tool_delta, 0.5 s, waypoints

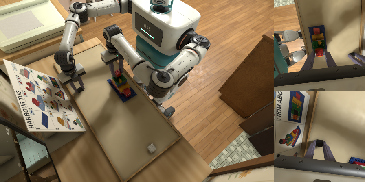R -323 791 515, 0 100 0, 75 0 66, 31. L -93 689 564, 0 100 0, -82 0 -58, 41. Base. Camera 816, 2 84 54, 100 -2 0

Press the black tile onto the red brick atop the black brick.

R500501480500501501469 L522499468500500500500 B500500500
